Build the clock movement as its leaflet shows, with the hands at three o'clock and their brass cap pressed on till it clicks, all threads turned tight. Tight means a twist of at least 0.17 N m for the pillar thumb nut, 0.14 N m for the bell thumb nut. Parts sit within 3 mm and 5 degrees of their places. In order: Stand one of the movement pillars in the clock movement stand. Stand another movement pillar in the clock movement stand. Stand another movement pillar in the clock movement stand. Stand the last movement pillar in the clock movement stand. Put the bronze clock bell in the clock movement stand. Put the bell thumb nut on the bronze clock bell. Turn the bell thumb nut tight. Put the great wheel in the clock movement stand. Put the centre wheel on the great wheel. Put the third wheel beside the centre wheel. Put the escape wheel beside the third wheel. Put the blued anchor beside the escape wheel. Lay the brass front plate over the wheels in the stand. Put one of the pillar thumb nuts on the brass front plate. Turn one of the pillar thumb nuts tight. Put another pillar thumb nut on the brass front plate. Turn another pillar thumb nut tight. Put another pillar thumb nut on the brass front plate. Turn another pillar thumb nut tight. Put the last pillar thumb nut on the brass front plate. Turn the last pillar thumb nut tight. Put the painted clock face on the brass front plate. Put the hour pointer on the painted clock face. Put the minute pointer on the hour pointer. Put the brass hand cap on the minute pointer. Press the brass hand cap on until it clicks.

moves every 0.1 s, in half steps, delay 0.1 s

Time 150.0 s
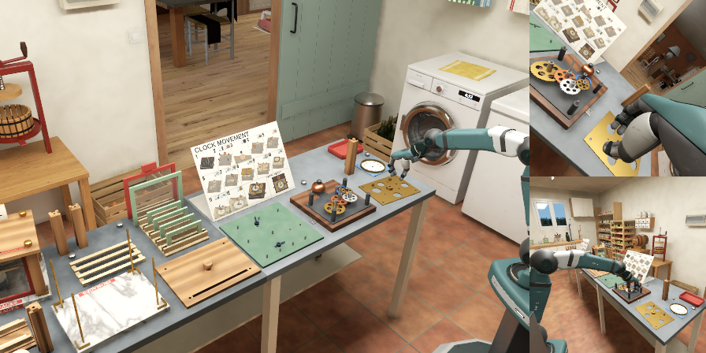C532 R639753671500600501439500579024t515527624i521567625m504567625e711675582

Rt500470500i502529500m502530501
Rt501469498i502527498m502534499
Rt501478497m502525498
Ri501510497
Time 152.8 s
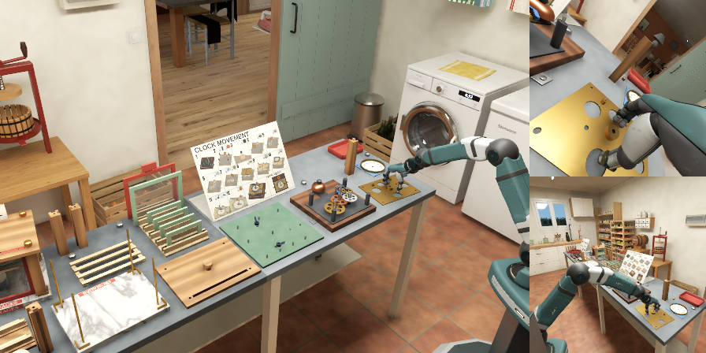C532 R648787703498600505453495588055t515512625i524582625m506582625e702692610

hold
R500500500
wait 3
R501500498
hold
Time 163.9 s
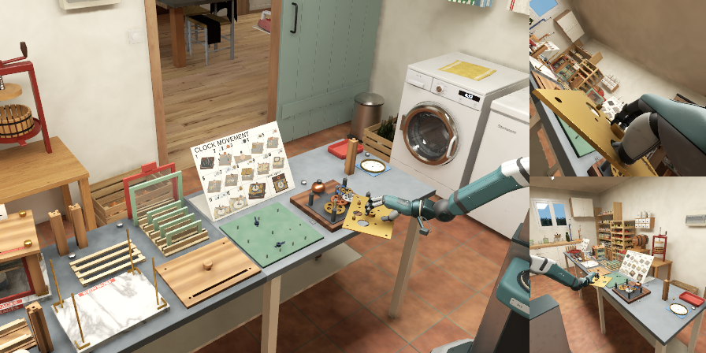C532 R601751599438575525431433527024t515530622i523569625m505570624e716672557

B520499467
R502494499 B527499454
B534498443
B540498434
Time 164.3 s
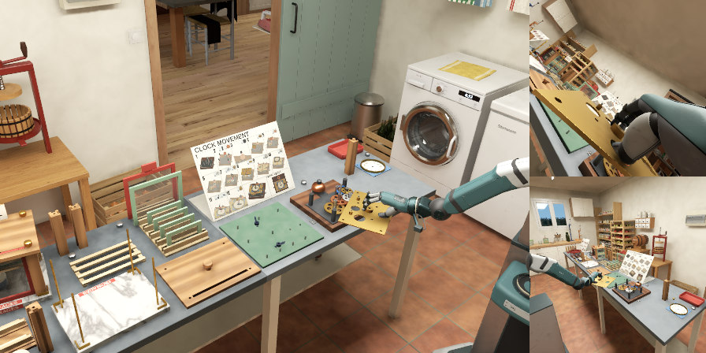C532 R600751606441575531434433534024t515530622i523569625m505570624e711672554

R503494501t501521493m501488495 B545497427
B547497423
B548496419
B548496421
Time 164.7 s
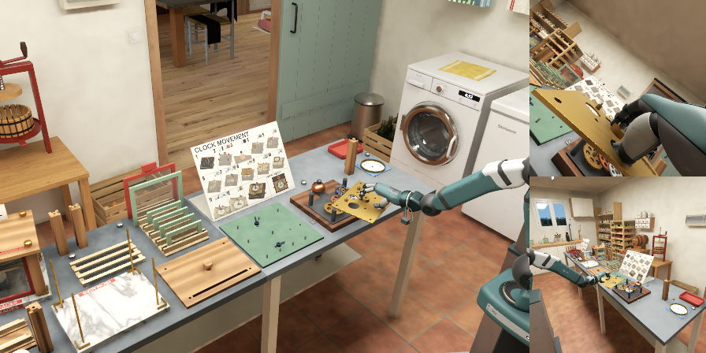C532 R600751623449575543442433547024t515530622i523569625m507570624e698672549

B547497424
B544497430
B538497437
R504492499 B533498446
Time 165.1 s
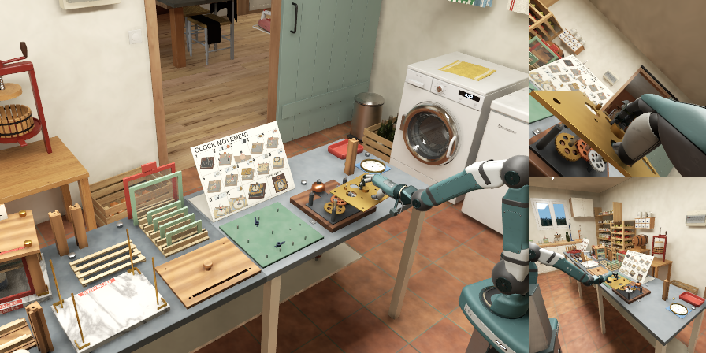C532 R603751639459575553454433559024t514530622i524568625m507570624e683672545

B526499459
B518499472
B509499484
R502494497
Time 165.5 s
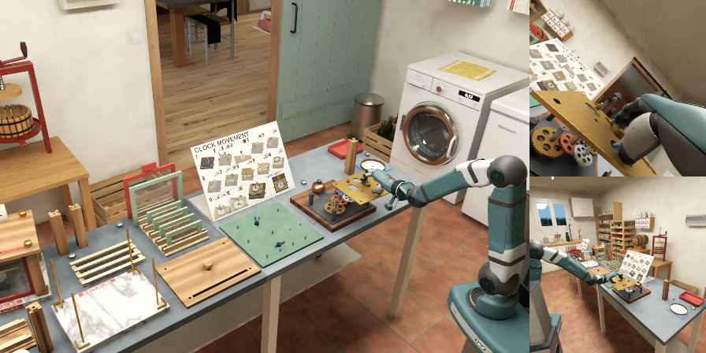C532 R605751647465575557460433563024t514530622i524568625m507570624e674672545

hold
hold
hold
R490496507 B500500500
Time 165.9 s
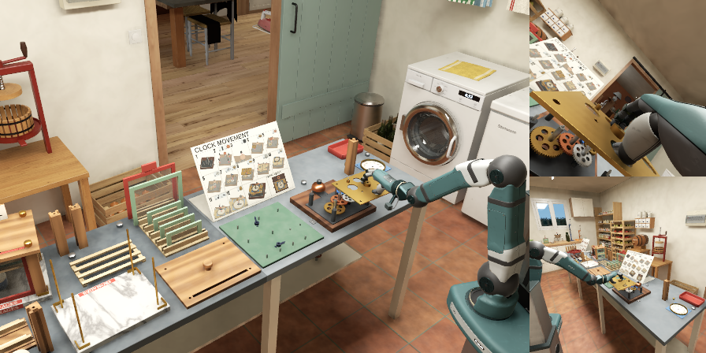C532 R606751647465575557461433563024t514530622i524568625m507570624e673672545

R477498518500498500500t503521494
R458502531498496499500
R446504540498496499500
R439504547498494499500
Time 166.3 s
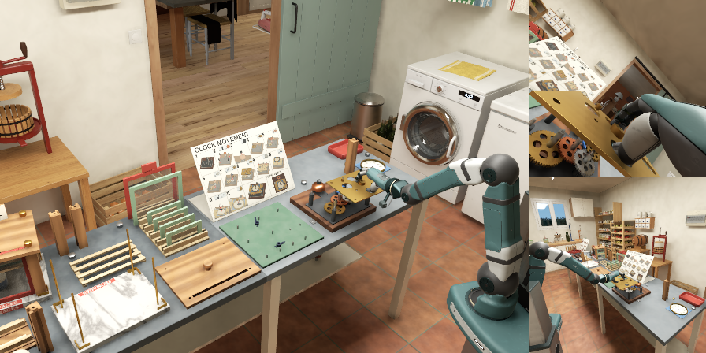C532 R599752651464575555459434563024t515529623i524568625m507569624e670673549

R439504547
R448502541501496498500
R459504529
R473510517500498500500
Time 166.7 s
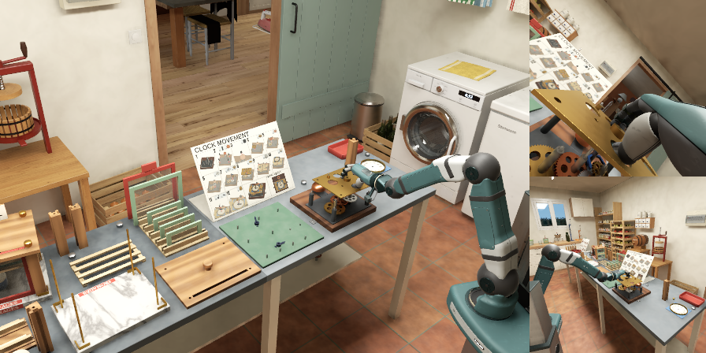C532 R588755661464576554456435562024t515529623i524568625m507569624e662678559

R487516508
R496510502
R501500498502500501500
hold
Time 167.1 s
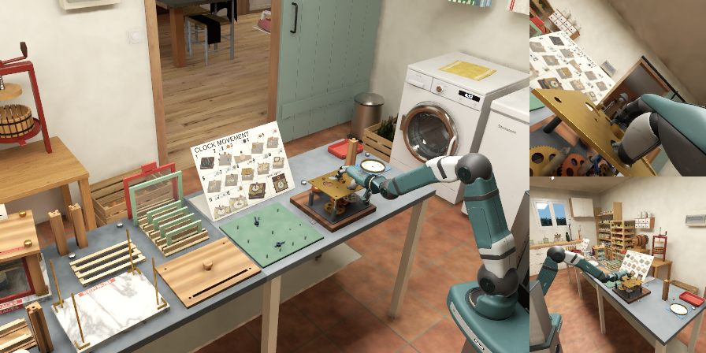C532 R585758663464577553456436562024t515529623i524568625m507569624e659681563

R502492497
hold
R502496497503500500500
R504500495
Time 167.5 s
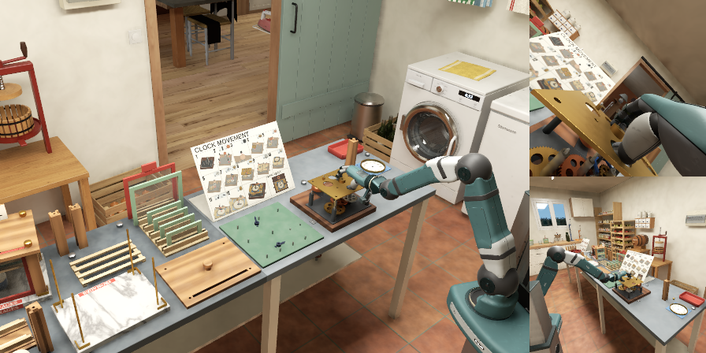C532 R585758663463576553456435562024t515529623i524568625m507569624e659681563

R504506495
R502508497
hold
R502498497
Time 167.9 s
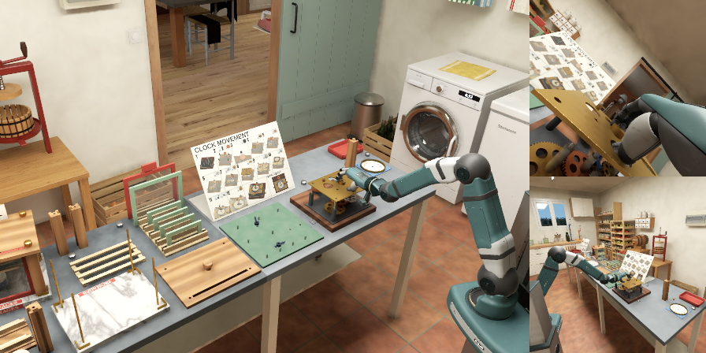C532 R585761663464576554455435561024t515529623i524568625m507569624e658681564

hold
hold
R502506497501500498500
R501520498
R501530498
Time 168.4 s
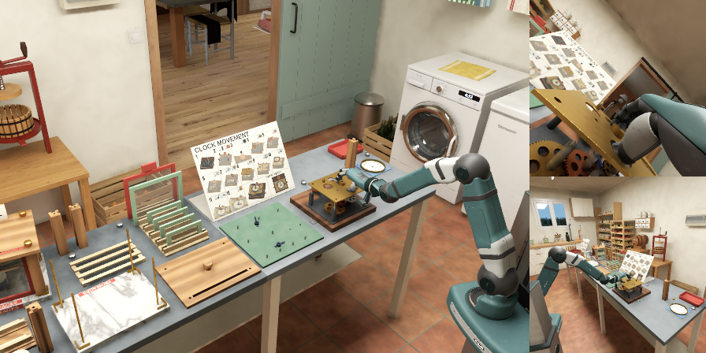C532 R585761663464576554455435561024t515529623i524568625m507569624e658682565

R502526497
R502520497
R502514497
hold
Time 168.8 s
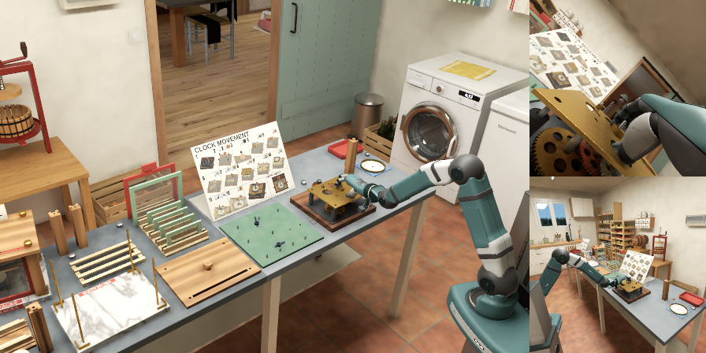C532 R585768663464576554455435561024t515529623i524568625m507569624e656684568

hold
hold
hold
R501486496
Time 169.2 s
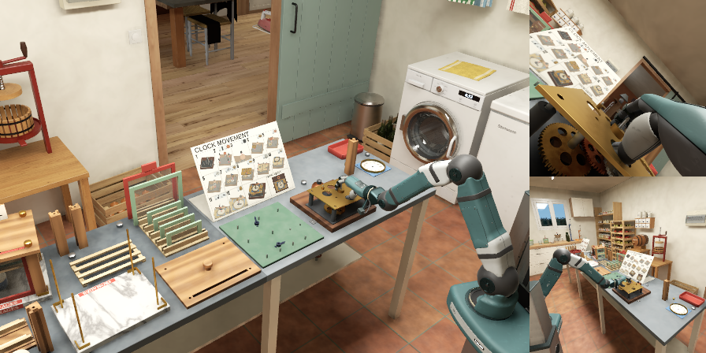C532 R585770663464576554455435561024t516529623i524568625m507569624e655685569

R501478496
R501472496m499488494
R502474497
R501482498
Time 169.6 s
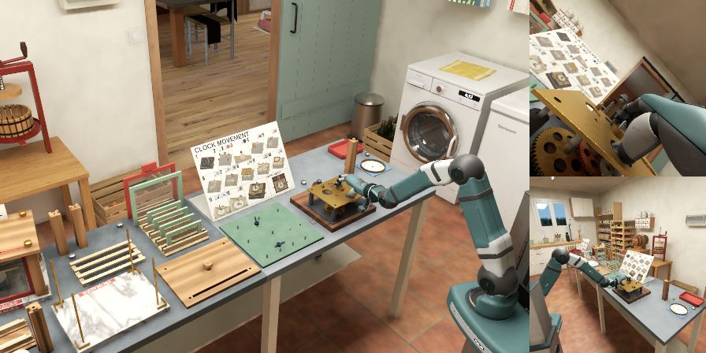C532 R585767663464576554455435561024t515529623i524568625m506569624e656684568

hold
hold
hold
R502502497
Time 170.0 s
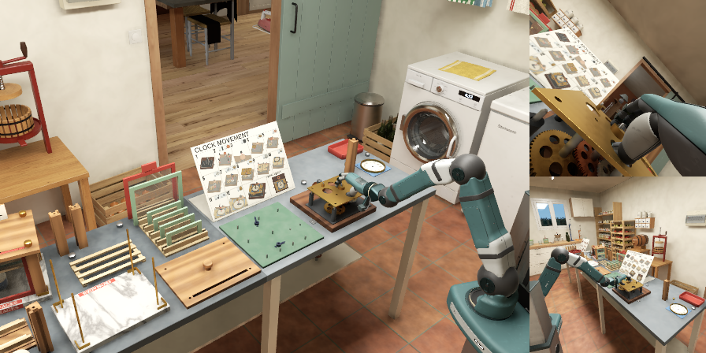C532 R585766663464576554455435561024t515529623i523568624m506569624e656684567

R502510494501500498500
hold
hold
hold
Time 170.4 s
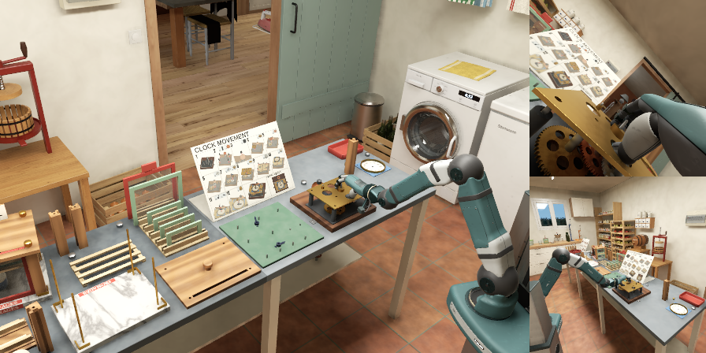C532 R585768663464576554454435561024t515529623i523568624m506569624e656684568

R502496497
R502498497
hold
hold
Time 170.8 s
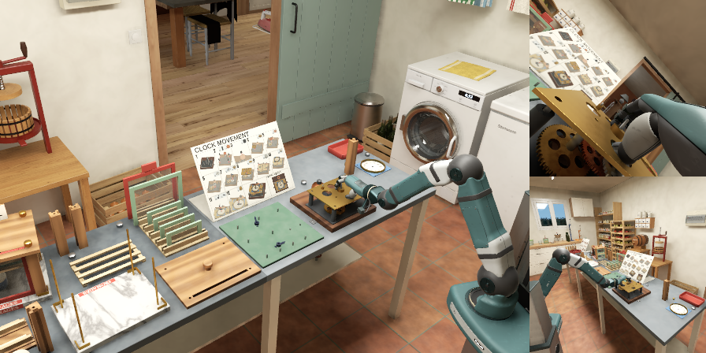C532 R585769663464576554454435561024t515529623i523568624m506569624e655685568

hold
R502492497501500498500
R502494497502498497500
hold
R501492496
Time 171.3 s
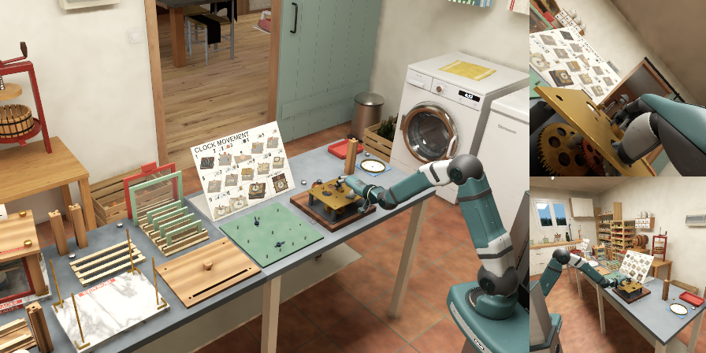C532 R585769663465576555453436560024t516529623i523568624m506569624e655685568

R501492496500500503500
R502492494499500504500
R502492494498502506500
R504492495
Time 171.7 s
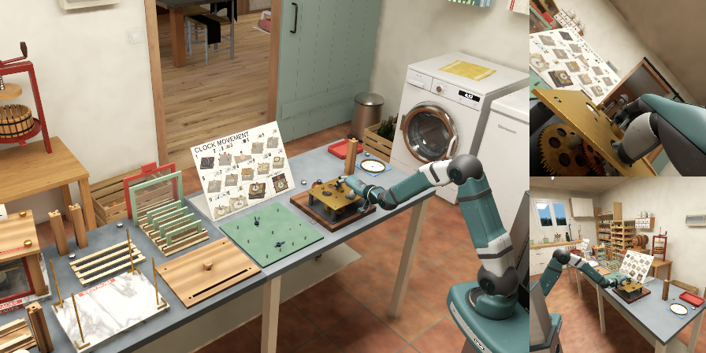C532 R585769663464576554454435561024t515529623i523568624m506569624e655685568

R504492495499500502500
hold
R504492498501500498500
hold
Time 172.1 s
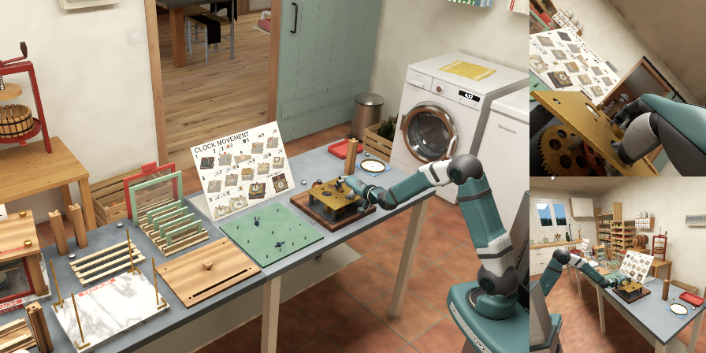C532 R585769663464576554455435561024t515529623i523568624m506569624e655685568

hold
R504492498499500502500
R502492497
hold
R504492495503500500500
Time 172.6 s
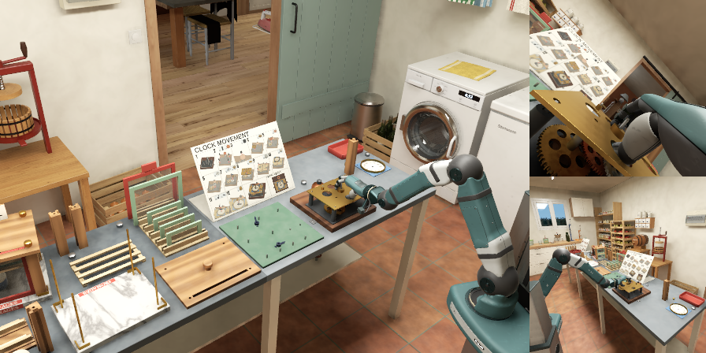C532 R585769663464576554455435562024t515529623i523568624m506569624e655685568

R504492495504498495500
R505492496504498495500t501521494i499488496
hold
R505492496502500501500
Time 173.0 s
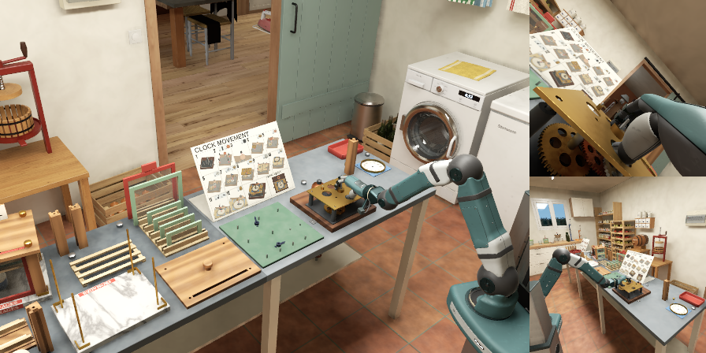C532 R585769663465576554453436560024t516529623i524568624m506569624e655685568

R502492497499500504500
hold
hold
R502496494
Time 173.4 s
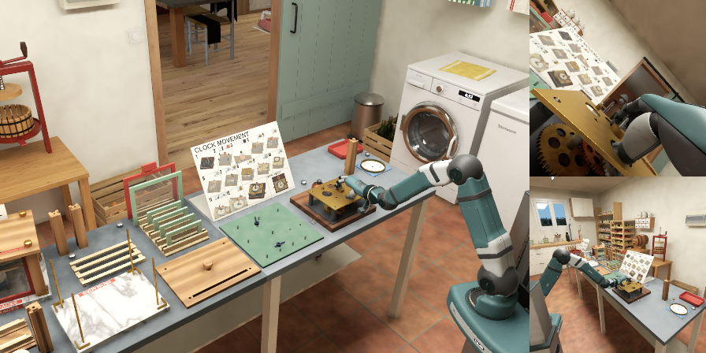C532 R585769663464576554454435561024t515529623i524568624m506569624e655685568

R502498494
hold
hold
R502494497
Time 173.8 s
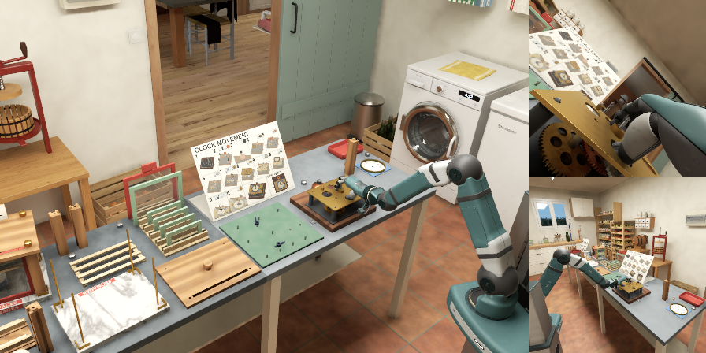C532 R585770663464576555454435561024t515529623i524568624m506569624e655685569

hold
R502494497499500502500
R504500495
R504504495498500503500
R504504495
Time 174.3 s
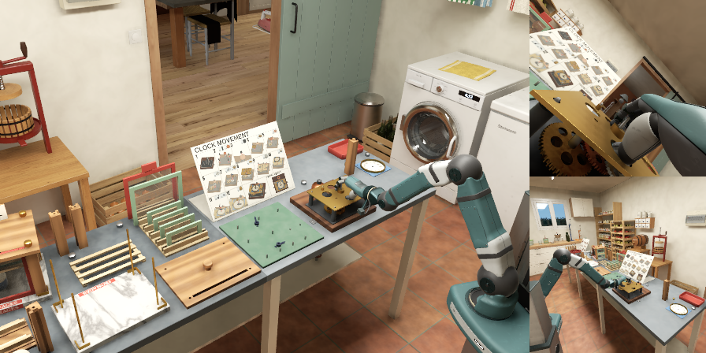C532 R585770663464576554455435561024t515529623i524568624m506569624e655685569

hold
R504496495500500500500
hold
R502500497498500499500t501515496i498491497m500491496
R502498497495500496500t500505499i499497499m500497499
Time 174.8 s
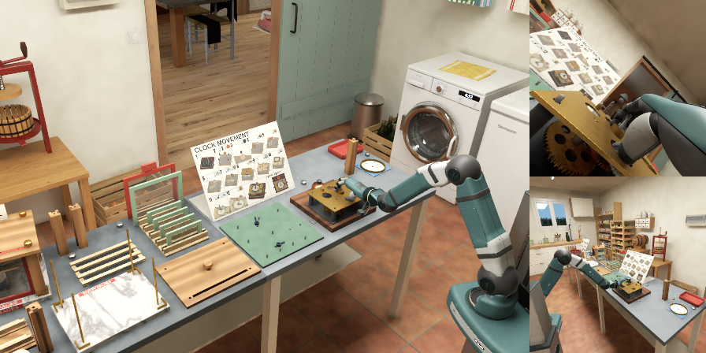C532 R585771663463576554456435562024t515530623i524568624m506569624e655686569

R504496495490500493500t500499500i500501500m500501500
R504494495489500492500t500497500i500503500m500503500
R504492495487500491500t500496500i500504500m500504500
R502494497486500492500t500484501i500514501m500514501
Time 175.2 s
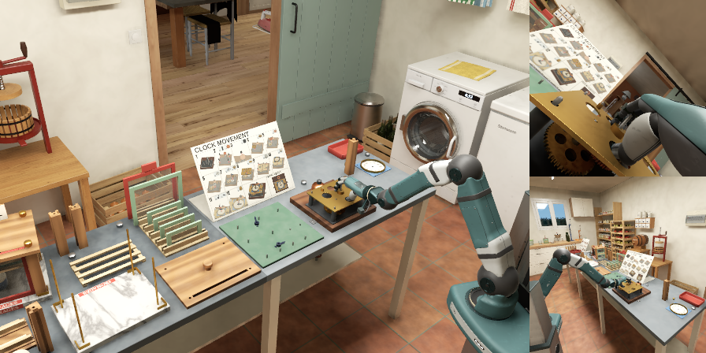C532 R585771663466580550454439565030t514526623i524571624m506572624e655685568

R502496497486500492500t501481501i500515501m500515501
R502496497489500492500t501483500i500511500m500511500
R501496498489500492500t501494500i499503500m500502500
R501498498489500492500t500499500i499499500m500498500
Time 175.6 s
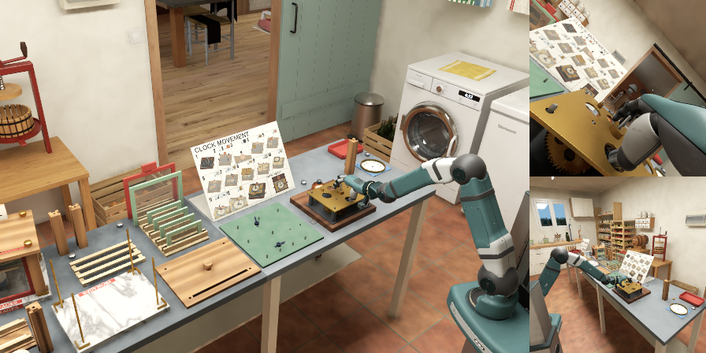C532 R585770662471585543451448570061t515510624i524585625m506587625e657683566

R502496497488500493500
R502496497488500493500i500499500
R501496498489500492500
R500490500487500491500
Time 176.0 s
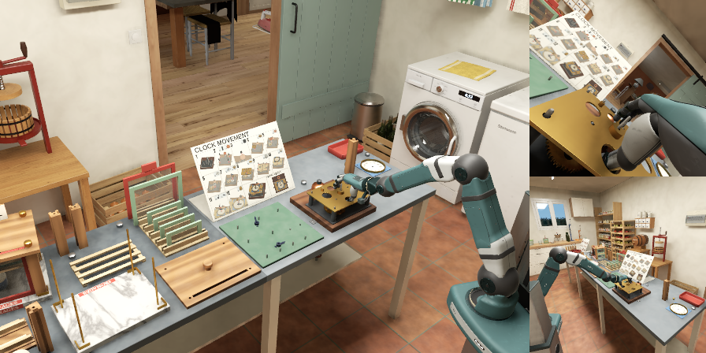C532 R586770661475590536448457574060t515509624i523585625m506585625e657682565

R500482500487500491500
R500474500487500491500
R500468503485500489500
R498462506482500487500
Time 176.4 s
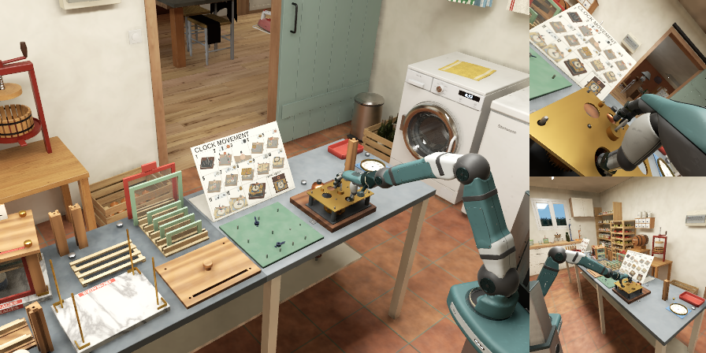C532 R586767661481594527446467577060t515509624i524584625m506585625e658682564

R494460508481500486500
R492456511477500483500
R489456515475500484500
R492458514477500483500
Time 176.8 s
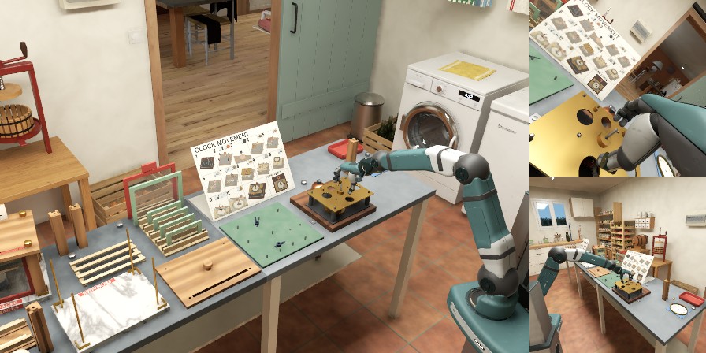C532 R586759662491599514443483581060t515509624i524584625m506585625e657682565

R493468510481500486500
R496482505489500492500
hold
R500498500
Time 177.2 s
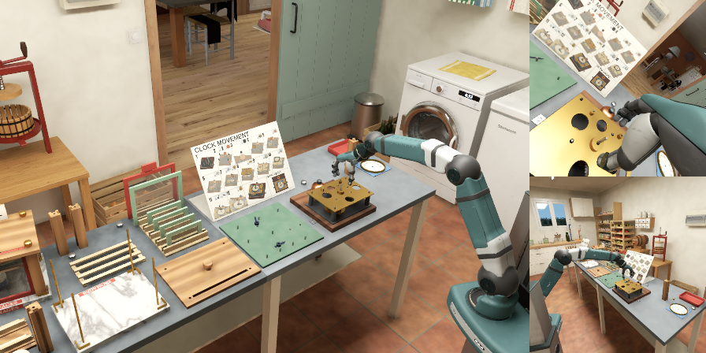C532 R585753663500600500442500582060t515509624i524584625m506585625e654686570

R500498500
R500496500
R500478500
R500456500
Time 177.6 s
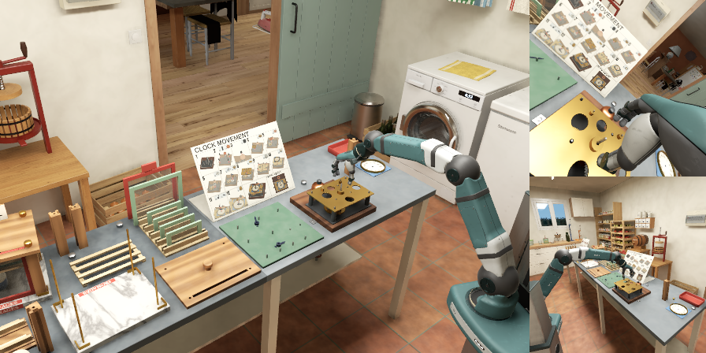C532 R584752664500600500442500582060t515509624i524584625m506585625e654686570

R500434500
R500424500
R500428500
R500444500
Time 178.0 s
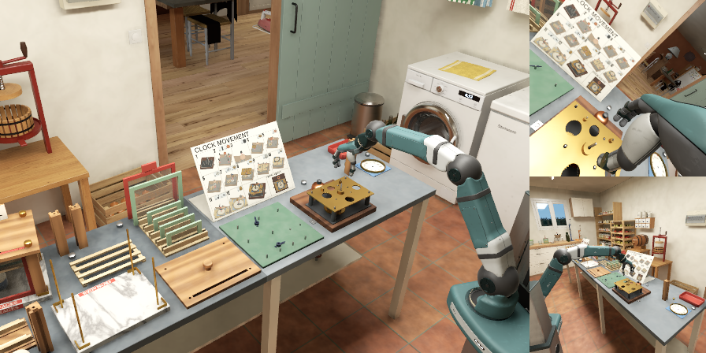C532 R585740664500600500442500582060t515509624i524584625m506585625e655686569

R500470500
R500490500
hold
hold
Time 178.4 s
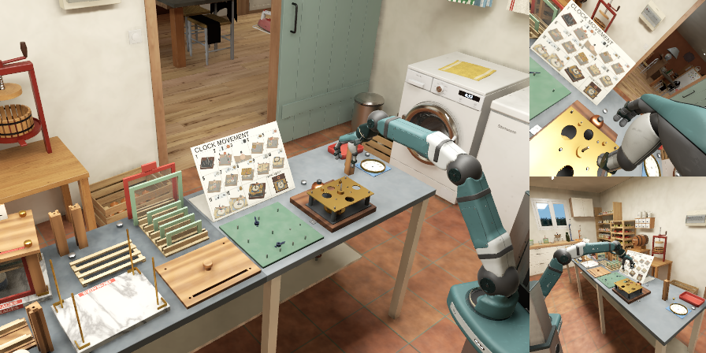C532 R585733664500600500442500582060t515509624i524584625m506585625e655686569

hold
hold
hold
R500502500
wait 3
B501500500
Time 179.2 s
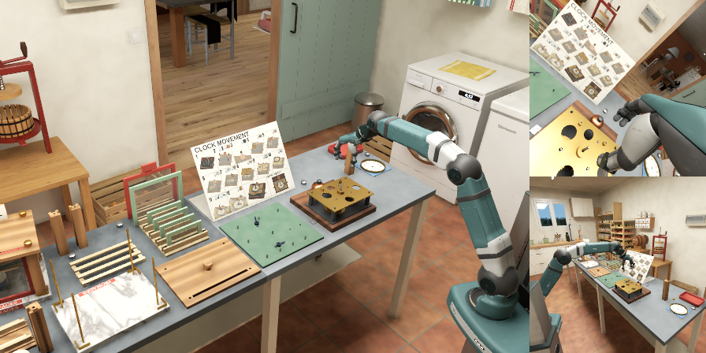C532 R585733664500600500442500582060t515509624i524584625m506585625e655686569

B505500500
B511500501
B517500501
B523500502
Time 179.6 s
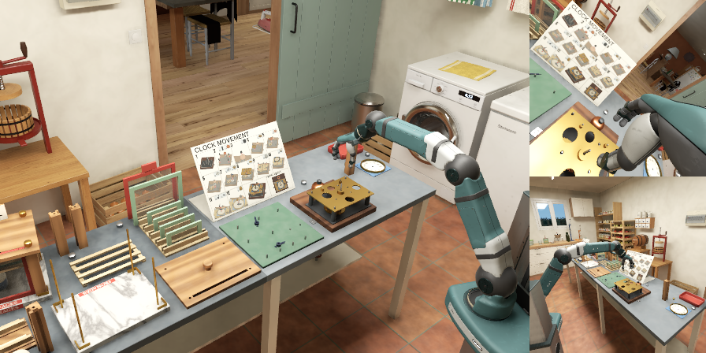C532 R582733663500600500442500582060t515509624i524584625m506585625e653686569

B528500502
B534500502
B539500502
B545500503
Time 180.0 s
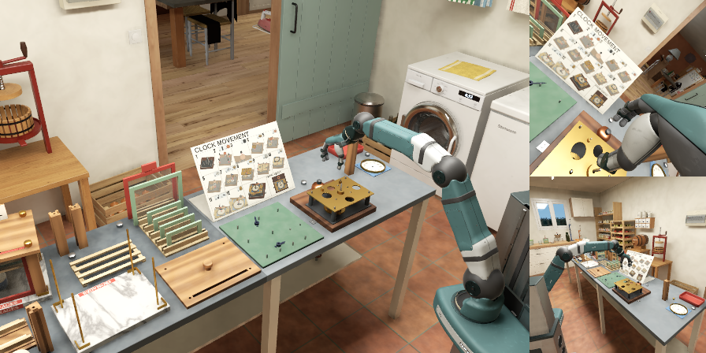C532 R569733659500600500442500581060t515509624i524584625m506585625e642686566

B549500503
B554500504
B558500504
B562500504
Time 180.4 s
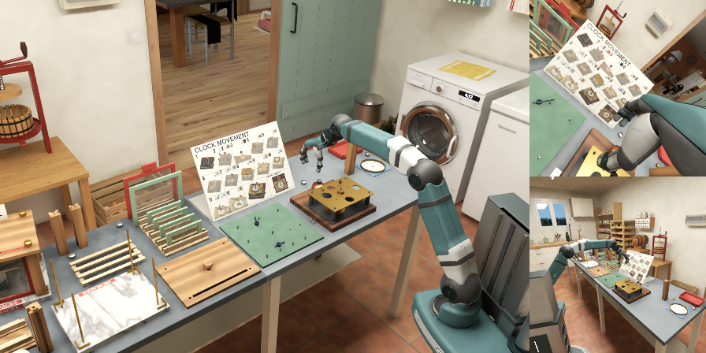C532 R548733653500600500441500581060t515509624i524584625m506585625e623686560

B566500504
B569500504
B571500505
B574501505
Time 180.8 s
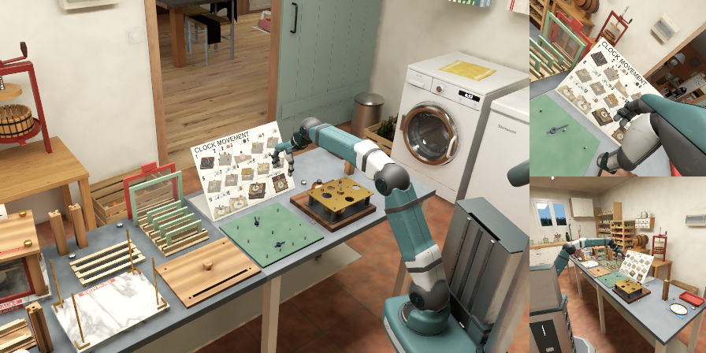C532 R521733644500600500441500580060t515509624i524584625m506585625e597686553

B576501505
B577500503
B578500502
B579500504
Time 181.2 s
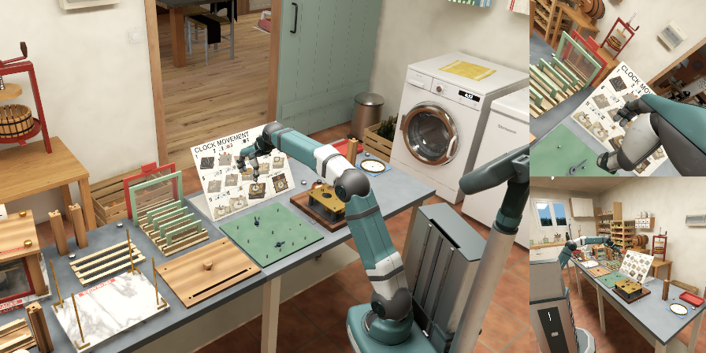C532 R490733634500600500440500580060t515509624i524584625m506585625e567686543

B579501506
B578501505
B578500504
B577500502
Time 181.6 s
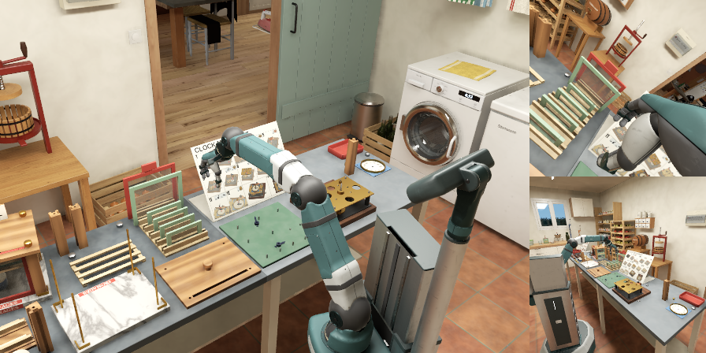C532 R456733622500600500438500579060t515509624i524584625m506585625e535686533

B575500504
B573501505
B570501505
B567500504
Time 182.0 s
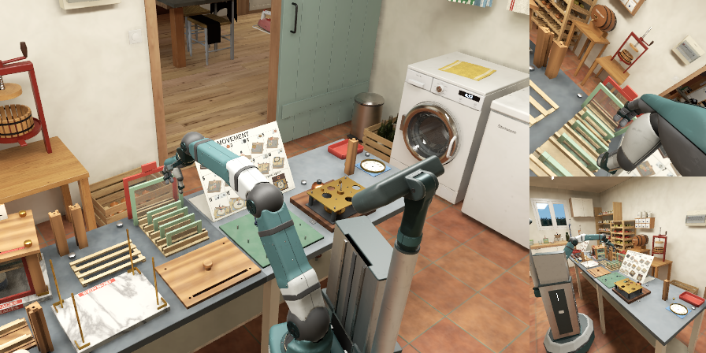C532 R426733611500600500437500578060t515509624i524584625m506585625e506686523

B564500502
B559500503
B555500504
B551500503
